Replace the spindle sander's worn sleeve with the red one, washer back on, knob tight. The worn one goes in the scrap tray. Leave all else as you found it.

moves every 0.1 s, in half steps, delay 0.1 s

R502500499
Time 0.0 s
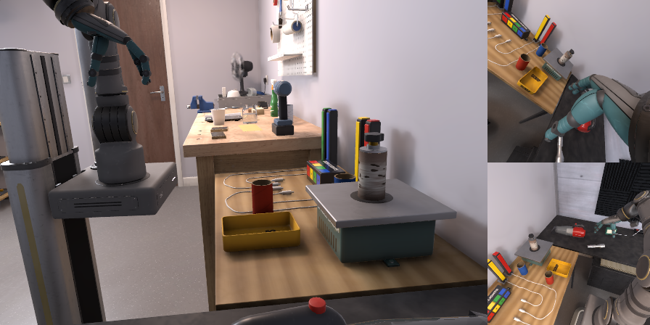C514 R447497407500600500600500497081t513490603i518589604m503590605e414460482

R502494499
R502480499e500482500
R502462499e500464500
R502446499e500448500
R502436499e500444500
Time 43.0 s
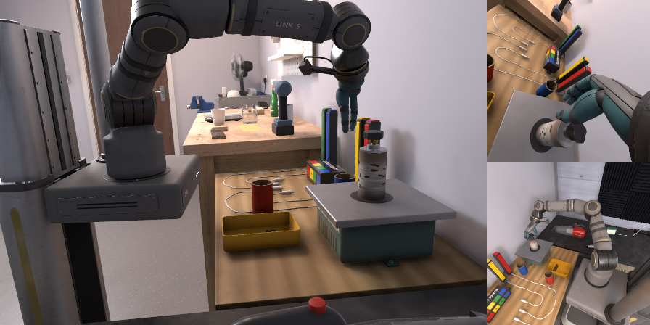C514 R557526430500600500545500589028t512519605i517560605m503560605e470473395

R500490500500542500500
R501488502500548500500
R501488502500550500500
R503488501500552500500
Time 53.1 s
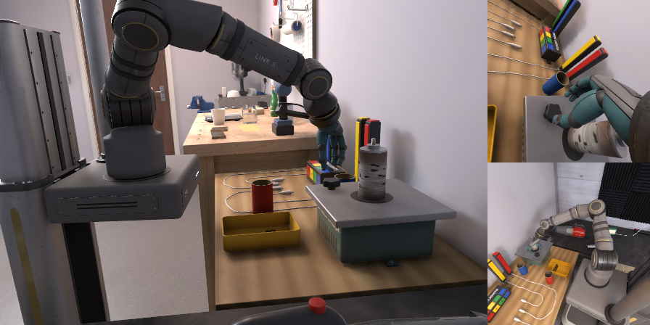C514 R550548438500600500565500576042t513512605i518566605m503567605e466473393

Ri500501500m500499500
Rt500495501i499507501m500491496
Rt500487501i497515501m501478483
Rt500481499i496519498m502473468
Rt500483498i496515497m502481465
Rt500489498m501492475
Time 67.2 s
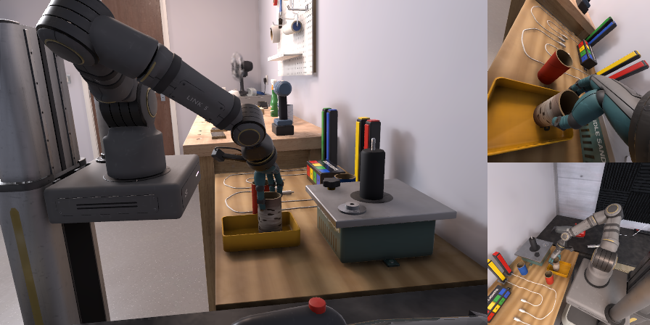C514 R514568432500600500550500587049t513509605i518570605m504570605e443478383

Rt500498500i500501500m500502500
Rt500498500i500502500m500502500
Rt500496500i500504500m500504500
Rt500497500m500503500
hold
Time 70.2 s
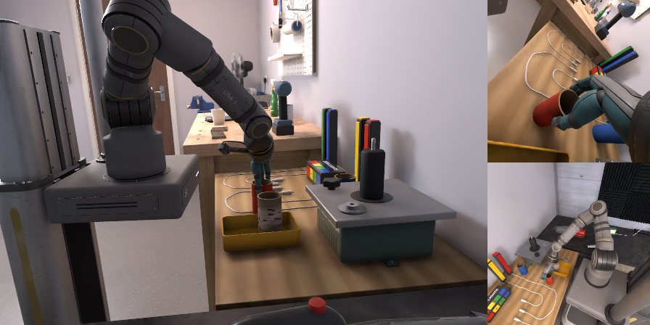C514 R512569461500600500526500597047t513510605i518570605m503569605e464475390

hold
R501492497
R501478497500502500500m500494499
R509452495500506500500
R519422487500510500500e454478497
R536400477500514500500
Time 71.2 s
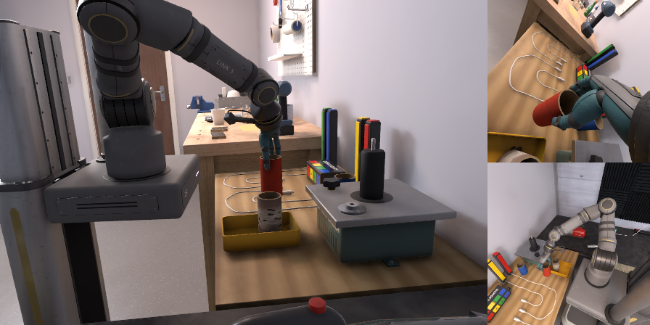C514 R520546455500600500536500593047t513510605i518569605m503569605e453469391

R586394443500518500500
R589398440500518500500
R591402439500518500500
R594406436500518500500
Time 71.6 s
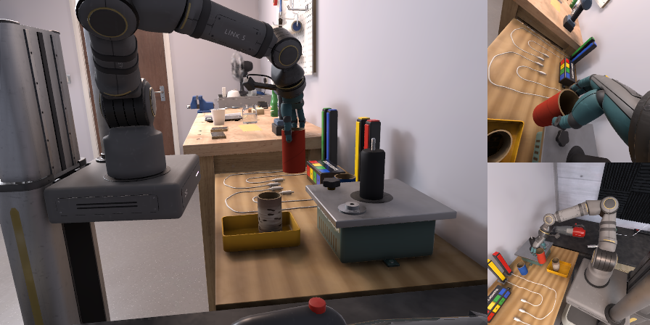C514 R534529445500600500545500589047t513510605i518569605m503569605e455468392

R596408435500518500500
R600414434500518500500
R603420431499518498500
R603432431499518498500
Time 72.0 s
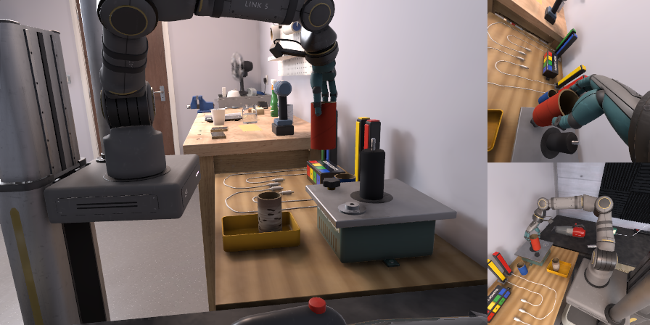C514 R550514434499600501554500584047t513510605i518569605m503569605e464468396

R599446432499518498500
R584474444499516498500
R560504460499512498500
R534520476499508498500
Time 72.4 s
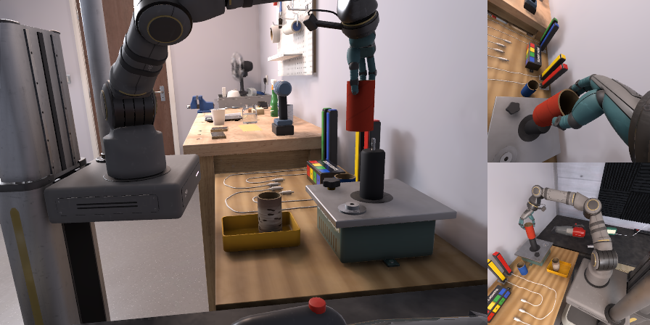C514 R565507424500600501561500579047t513510605i518569605m503569605e475472400

R515518488
hold
hold
R502500499
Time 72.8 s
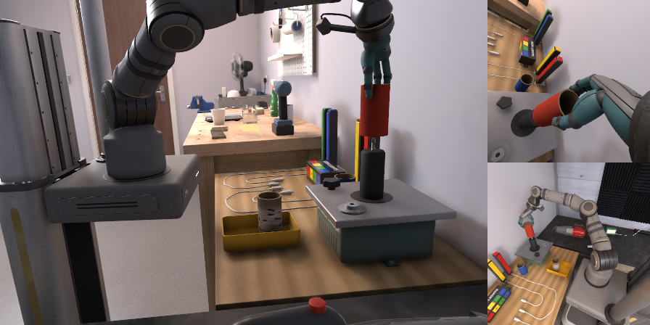C514 R568509422500600500563500577047t513510605i518569605m503569605e476473400

hold
hold
R499518498
R497536497
R497550497e496516482
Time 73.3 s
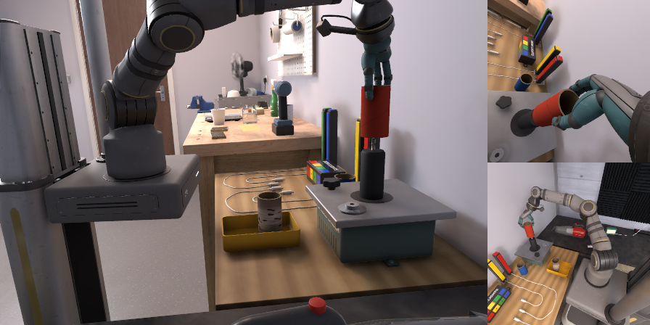C514 R568512422500600500563500577047t513510605i518569605m503569605e476474399

R499556498e496520482
R500566500e498522482
R500576500e500522481
R500584500e500524481
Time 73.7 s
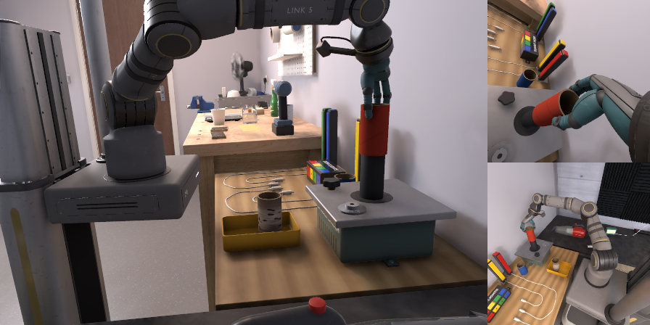C514 R568522422500600500563500577047t513510605i518569605m503569605e475477396

R500590500e502528482
R500588500e503530484
R498580501e506528487
R500564500e505524490
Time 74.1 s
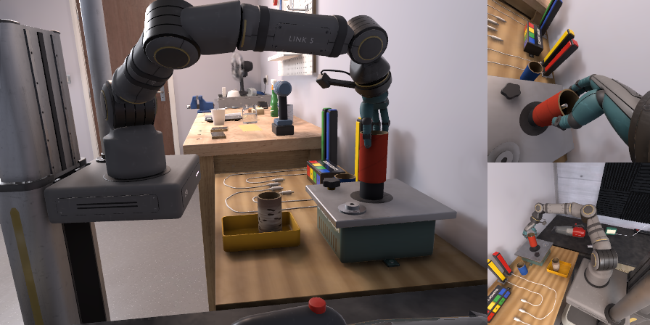C514 R568536422500600500563500577047t513510605i518569605m503569605e476482394

R500546500t500513498i500492499m501495499
R500526500t500504500i500497500m500498500
R500514500t500499500i500501500m500501500
hold
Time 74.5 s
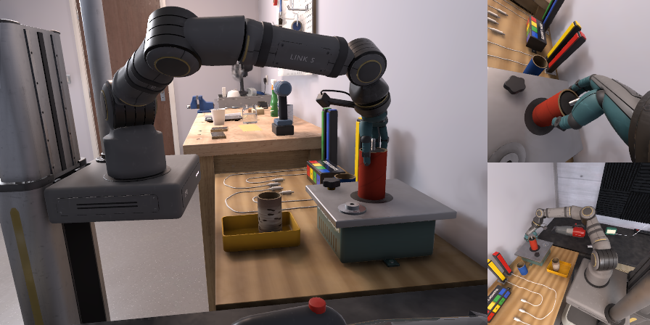C514 R568542422500600500563500577049t513508605i518570605m503570605e476484393

R500496500t500499500i500502500m500502500
R500470500t500498500i500502500m500503500
R501440502t500496500i500504500m500504500
R501418502
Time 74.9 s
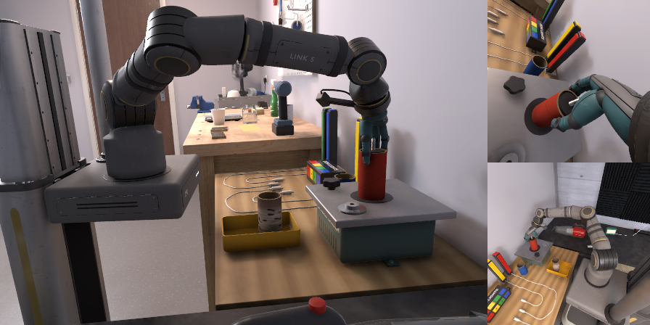C514 R568539422500600500563500577055t513506605i518573605m503573605e476483393

R501416504t500498500i500502500
R501438502
R501466502
hold
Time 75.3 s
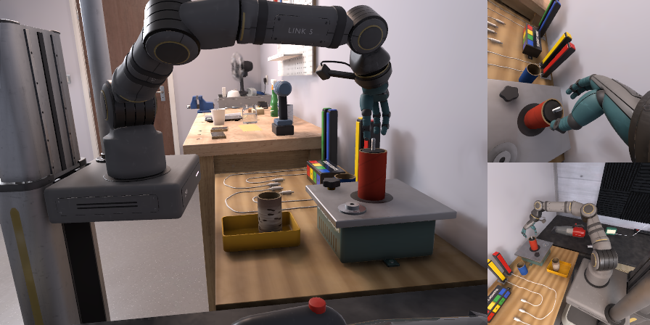C514 R568528422500600500564500577058t513504605i518575605m503574605e475479395

hold
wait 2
Rt500499500i499502500m500496499
Rt500494500i498507500m500481492
Rt500489499i496511499m501469477
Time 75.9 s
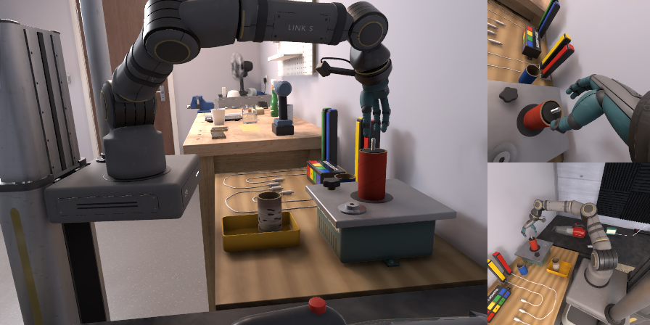C514 R568528422500600500563500577058t512502605i517578606m503568603e476478395

Rt500488499i496511499m502469466
Rt500491499m502482467
Ri498503499m501493480
Ri499501500
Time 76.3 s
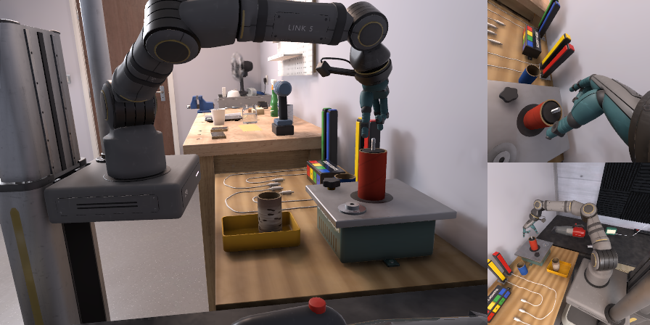C514 R568528422500600500563500577060t512490603i513588604m505538568e476478395

Rm500499497
hold
Rm500500499
R499496498t500507501i500498501
R495478491t500510498i500492501
R488460483t500513493i500489496
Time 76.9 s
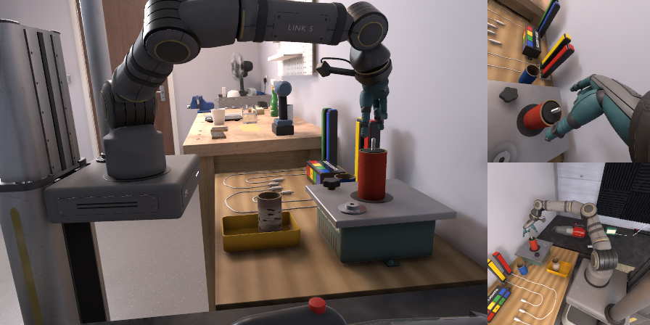C514 R568527422500600500563500577056t513493604i513588604m505536562e475478395

R471458464500502500500t500513487i500488491
R457472447t500511489i500491488
R445512432t501511493i500492489e447502463
R444552430t501504497i501490494
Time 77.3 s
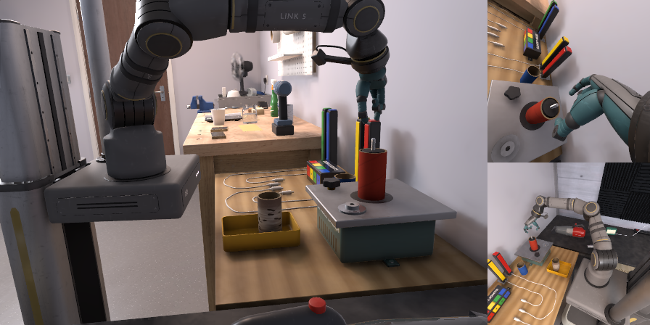C514 R563522416500600500564500577032t513509592i513572596m505536562e469476393

R451592437i500497497
R460616450501502502500t500500499i500497499
R472628467t500503499
R482626479t500506499i500495499m500500499
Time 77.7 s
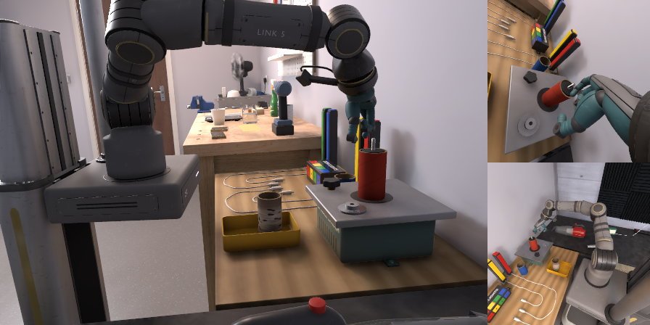C514 R555536406500600501565499576026t513513591i513565591m505536562e463481386

R490606489t500501500i500499500m500501500
R496580495t500502500i500496499m500500499
R497548499t500499500i500500501m500500501
Ri500498500m500499500
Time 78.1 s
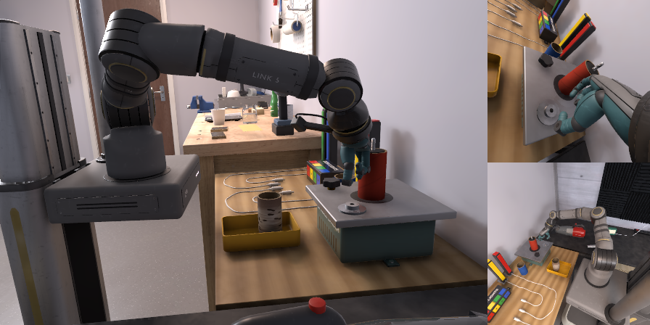C514 R553553404500600501565500576020t513516590i514562591m505537562e463487384

Ri500502500
Ri500501500
hold
hold
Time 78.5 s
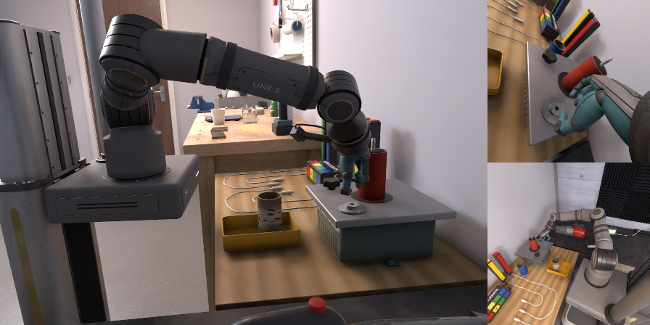C514 R553555404500600501565500576021t513515590i514563591m505536562e463487384

R502522499
R502542499t500502500i500497500
R502552499t501504500i501495500
R503544501e506528494
R501530502t501504500i501495500
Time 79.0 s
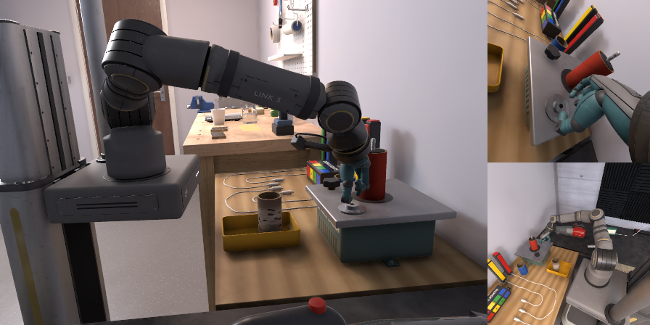C514 R553561404500600501565500576017t514518590i514559591m505536562e464491383

Ri500495500
Ri500495500
Rt500499500i499500500
Rt499501499i500499499
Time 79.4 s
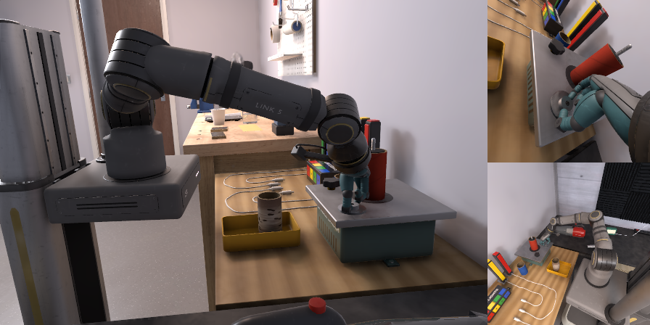C514 R553563404500600501565500576013t514520590i515555591m505536562e464492383

Rt500504499i501497499m500500498
R502492499t500505499i501495499m500500497
R502474499t500503499i500496499
R503446501t500501500i500497500m500500497
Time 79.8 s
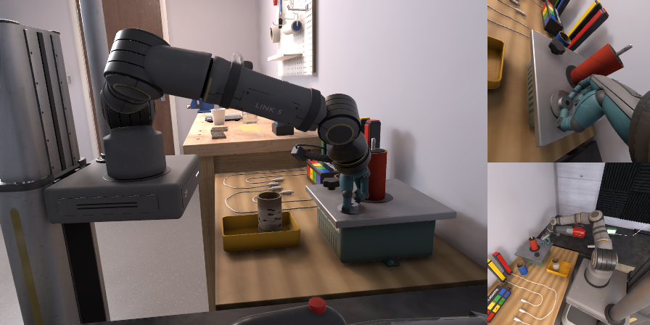C514 R553563404500600501565500576011t514521590i515554591m505536560e464492383

R504412505
R508384512m500500498
R517366519t500502499i500497498m500501498
R530364532t501504499i501496499
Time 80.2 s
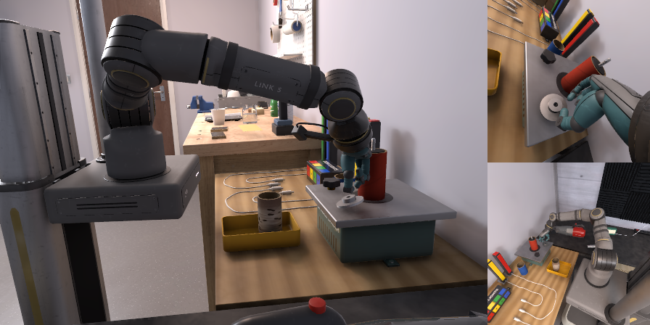C514 R554549405500600500565500576009t514522590i515552591m505536557e463484385

R543374545t500502501i500499501m500500506
R537412540500500500500t500504501i500497502
R522452526t500504501i500496501
Rt500504500i500495500
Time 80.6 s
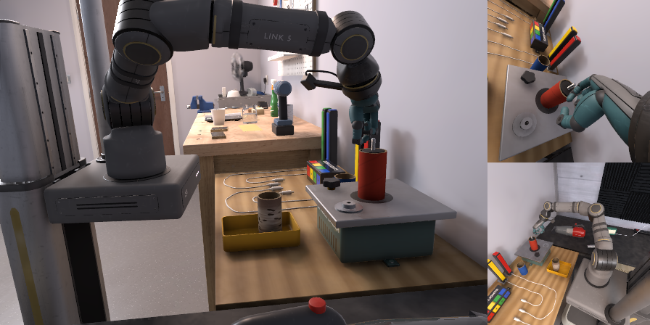C514 R560530411500600500565500576005t514526591i515549592m505536562e468478391

Rt500503499i501494499
Rt500504499i501495499
Rt500501500i500501500
R494520496t500494500i498511500
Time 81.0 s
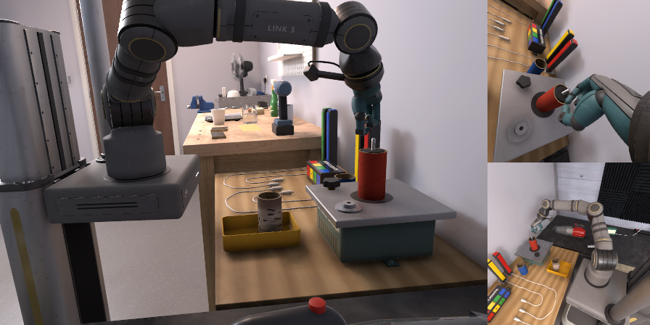C514 R560529412500600500565500576000t514530590i516543591m505536562e468478391

R483548489t500488501i498517500
R472586480t499488500i498516500
R464612474t499491500
R464616474
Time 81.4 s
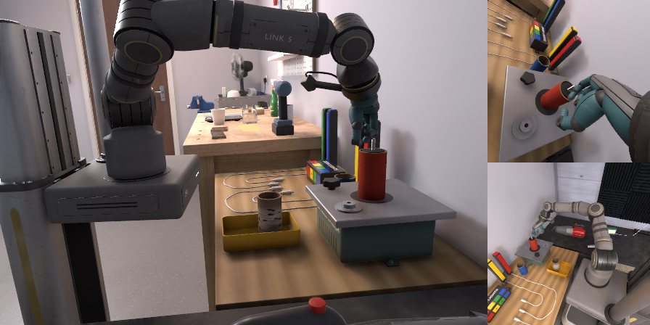C514 R558538410500600500565500576017t514519591i514560592m505536563e465481388

R467604477
R476574485
hold
hold
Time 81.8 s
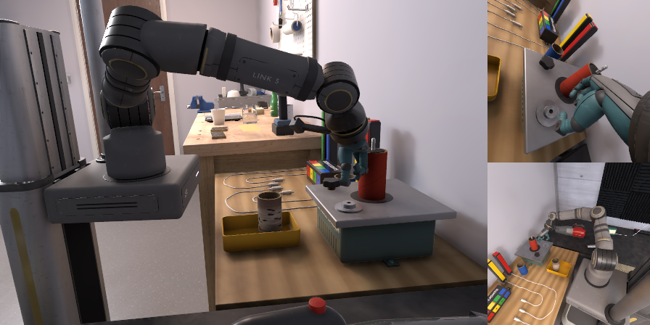C514 R553554407500600501565500576021t513516591i514563592m505536563e463485384

hold
hold
R502522499
R502544499t500503500i500497500
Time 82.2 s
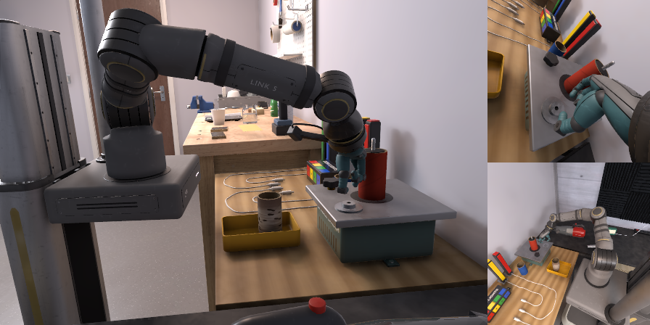C514 R552555406500600500565500576021t513516591i514563592m505536563e463486384

R502554499t501505500i501495500
R502546499i501495500
R501528502i501495500
R500514500t500502500i500495500
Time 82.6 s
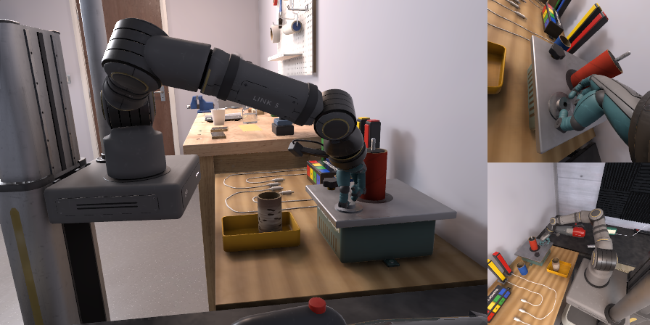C514 R552563406500600501565500576014t514520591i515557592m505536563e464489383

Rt499497500i500495500
R500502500i500495500
Rt500501499i500499499
Rt501506499i500499499m500500498
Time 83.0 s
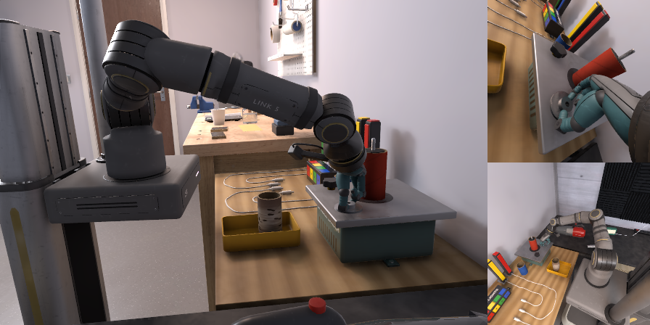C514 R552563406500600500565500576014t513518590i515553591m505536563e464490383

R500492500t501508498i500498498m500500497
R500476500i501496499
R503446501t501506498i501494498m500500497e491480503
R506412504i501493498m500500497e488466508
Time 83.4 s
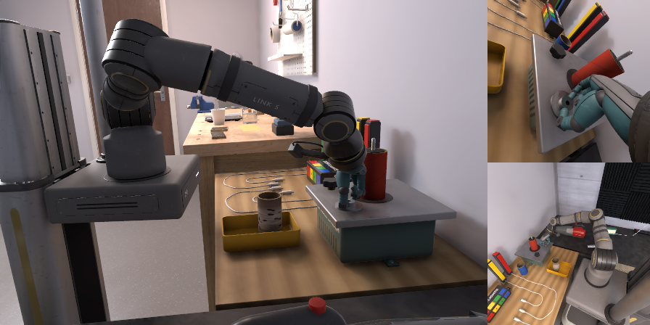C514 R552560406500600500565500576011t514522590i515555591m505536559e464488384

R511384509
R518366517m500500497
R531364528
R547368543
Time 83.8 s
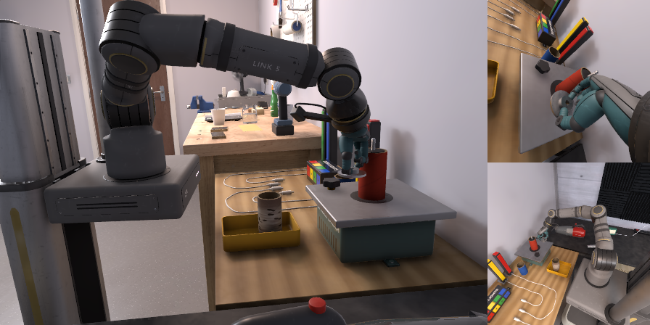C514 R555541408500600500565500576011t515522591i514554592m505536556e463480387

R559392556m500500498
R569426565
R565470560
R552508546m500501499
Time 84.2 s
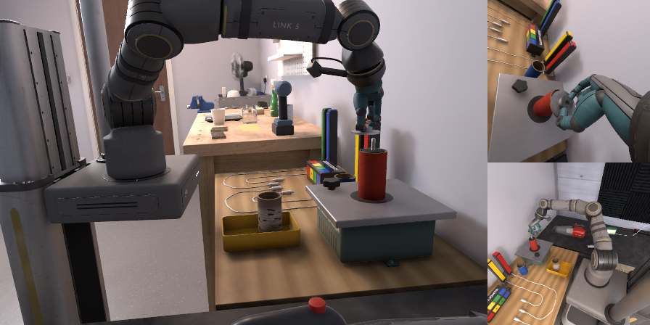C514 R566527419499600500565500576011t515522591i514554592m505537554e473477394

R531526528
R515524514
hold
hold
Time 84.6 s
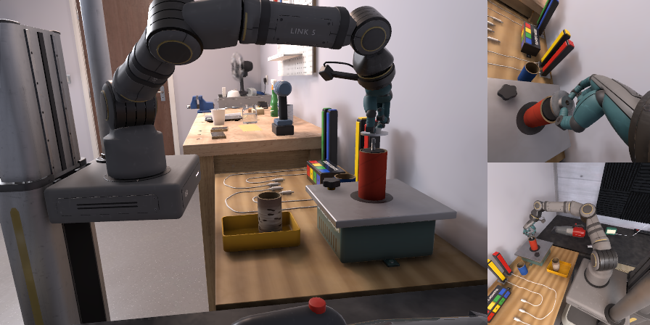C514 R569530421499600500565500576011t515522591i514554592m505537553e477479396

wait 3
R497500499
R497502499
R497506499
R497508499
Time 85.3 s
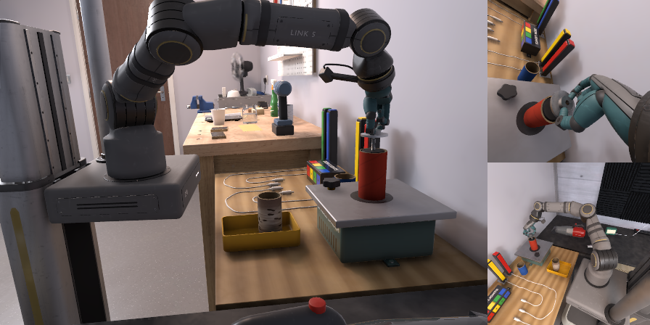C514 R569531421500600500565500576011t515522591i514554592m505537553e476479396

R500512500
R500512500
R500512500
R500512500
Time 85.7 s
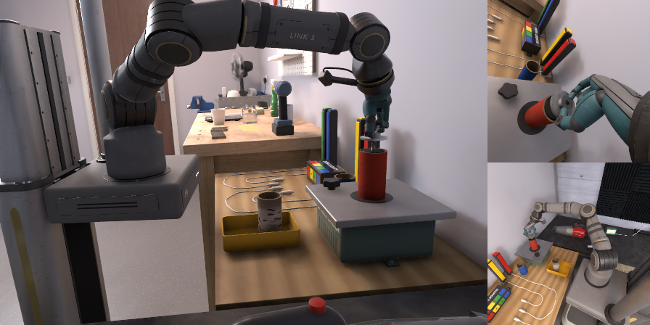C514 R569533421500600500565500576011t515522591i514554592m505537553e476480395

R500512500
R500512500t499505498m500500499
R500512500
R500512500
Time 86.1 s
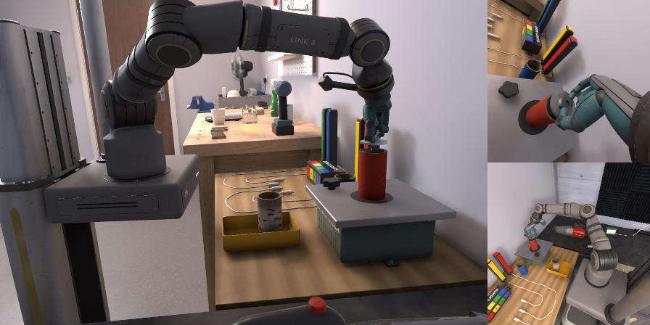C514 R569535421500600500565500576011t514522591i514554592m505537553e477480395

R500512500
R500512500
R500512500
R500510500
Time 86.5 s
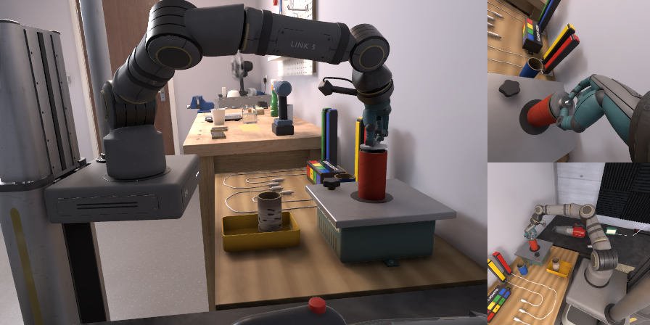C514 R569537421500600500565500576011t514522591i514555592m505537552e477481395

hold
R500504500
hold
hold
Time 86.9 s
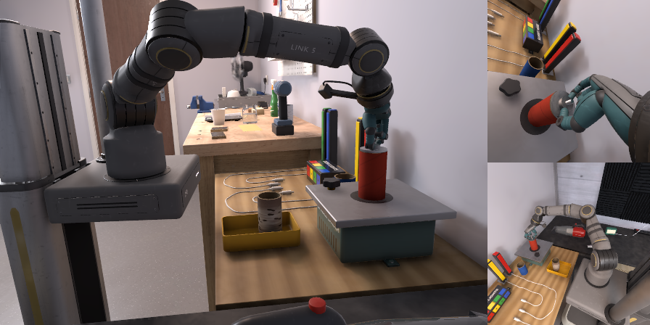C514 R569538421500600500565500576011t514522591i514555592m505537552e477481395

hold
R500500500t500504498i501494497
R500498500t500501499i500498499
Rt500499500i500501500
R500494500t500498500i500501500
R500478500t500498500i500502500e497498499
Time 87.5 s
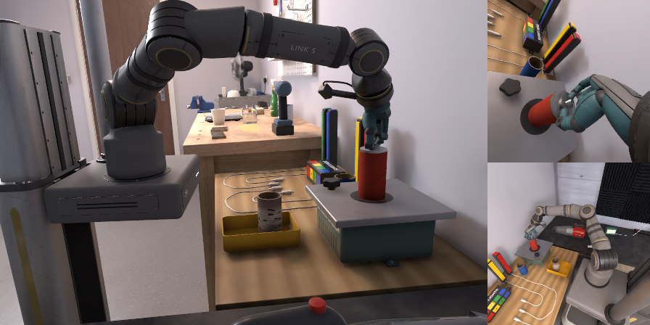C514 R569538421500600500565500576013t514521591i514556592m505537552e477481395

R500458500t500497500i500502500
R500446500t499496500i499505500m500500502
R500444500t500497500m500500505
R501460502t500499500
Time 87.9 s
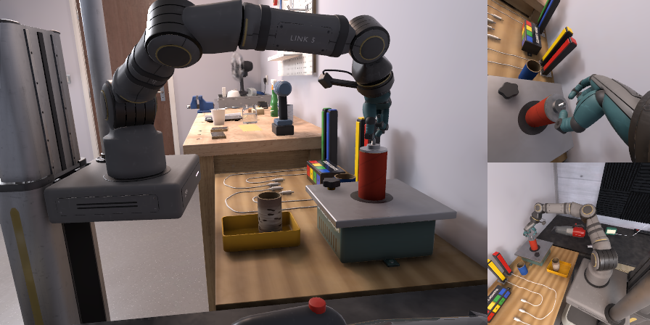C514 R569531421500600500565500576019t513517591i514560592m505537554e476479395

Rm500500505
R502492499m500500505
hold
Rm500499503
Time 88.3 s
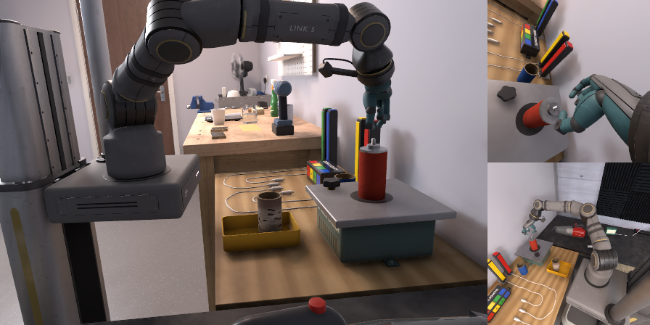C514 R569528421500600500565500576019t514517591i514561592m505537561e476479396

hold
Ri500501501
Rt501496506i500507508m499501510
Rt501486513i501517513m499508527
Rt500477512i503522511m498532540
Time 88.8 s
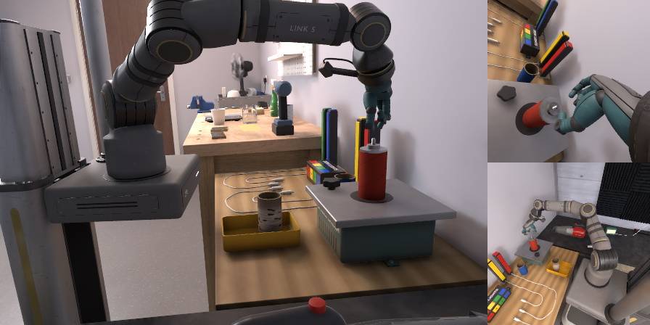C514 R569528421500600500565500576035t515509601i514575603m504539581e476479396

Rt499477506i504517505m499550532
Rt498486500i502510499m499545515
Rt499493499i502504499m500524502
Rm500510499
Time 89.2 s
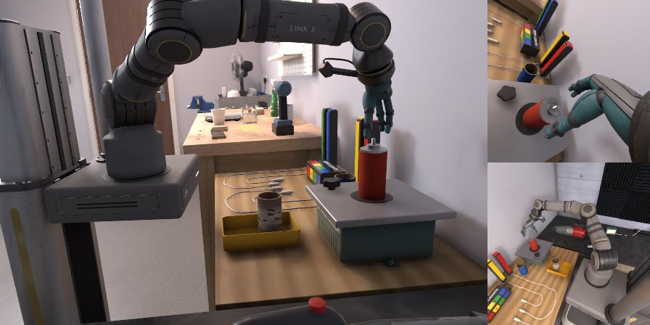C514 R569528421500600500565500576081t513491604i517589604m503586606e476479396

hold
hold
R485518512t500505501i500495501m500493500
R469538526t500511501i500489501m500488500
R449562543500502500500t500515501i500488501m500488500
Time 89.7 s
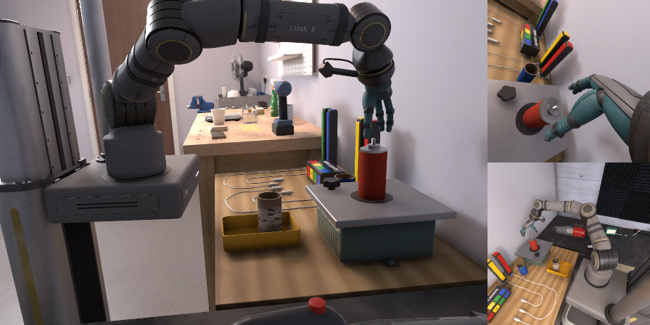C514 R568530422500600500565500576081t513492604i518585605m503586605e475478395

R438576553t500513500i500489500m500488500
R429586558m500493500
R427588559t500504500i500497500m500497500
R435578552t500503500m500498500
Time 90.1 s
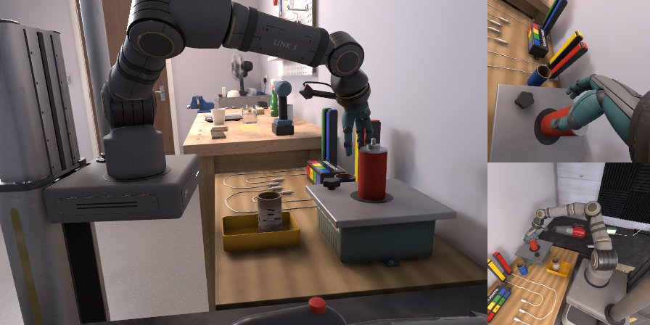C514 R557544432500600500566500575053t513507604i518573606m504573605e469475393

R449562543t500501500m500499500
R469538526t500505500i500498500
Rt500502500i500499500m500498500
R495506504i500496500m500497500
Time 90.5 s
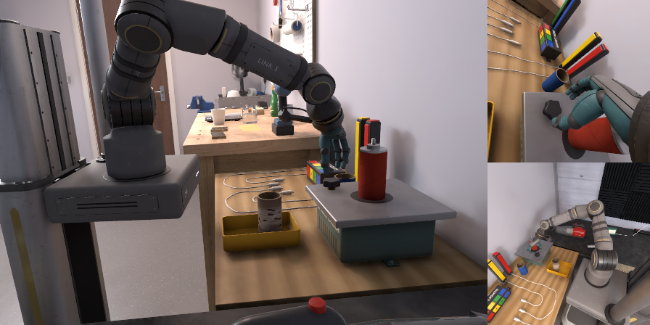C514 R550551437500600500566500575049t513510604i518572606m504572605e467474393

Rt500503500i500499500m500499500
Rt500507500i500496500m500498500
Rt499500500i500500499m500499500
R501508502t500497500i500499500
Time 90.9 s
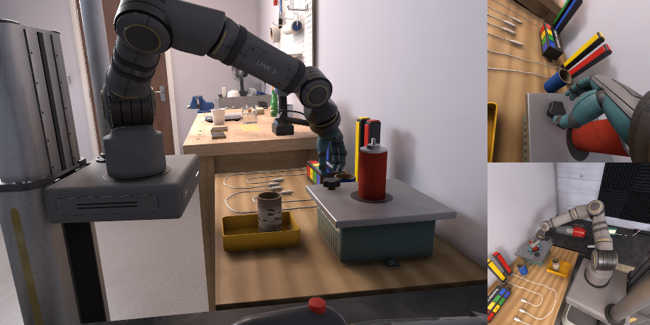C514 R550552437500600500566500575042t513514604i518569606m504569605e467474393

R503524501
R503536501t500506500i500494500m500494500
R502536499t500511500i500488500m500489500
R500528500t500502500i500499500m500499500
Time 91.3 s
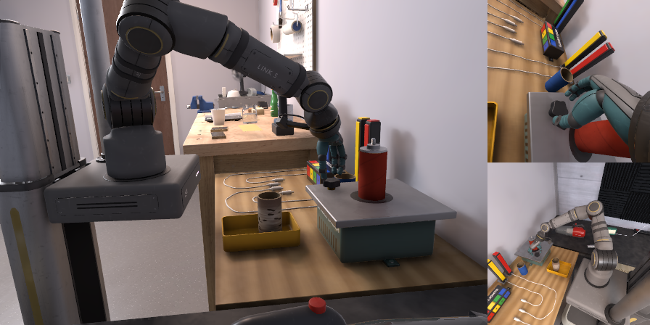C514 R550556438500600500565500576039t513514605i518566605m504566605e469476392

Rt500507499i500496499m500498499
Rt500508498i500497499m500498499
Rt501510498i500494499m500495499
Rt501509498i500494499
